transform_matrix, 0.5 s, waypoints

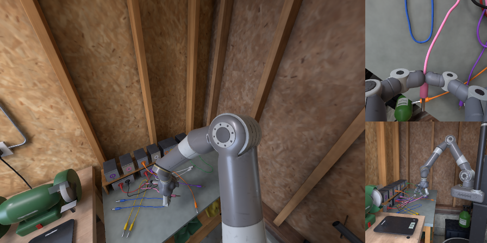R 454 178 95, 8 -7 -99, 96 -26 9, 0, tips 0 -14 157, 30 114 166, 0 8 160, -30 113 167. Base. Camera 30 147 847, 86 -9 -49, -11 -99 0
matrix: 0.263 0.962 0.077 0.454 0.964 -0.259 -0.065 0.178 -0.043 0.091 -0.995 0.095; gripper: 0.000; thumb: 0.000 -0.014 0.157; index: 0.030 0.114 0.166; middle: 0.000 0.008 0.160; ring: -0.030 0.113 0.167
base: 0.000 0.000 0.000

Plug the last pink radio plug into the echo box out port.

matrix: 0.133 0.988 0.081 0.453 0.990 -0.129 -0.055 0.182 -0.043 0.087 -0.995 0.110; thumb: 0.000 -0.004 0.153; index: 0.030 0.112 0.167; middle: 0.000 -0.007 0.151; ring: -0.030 0.112 0.167
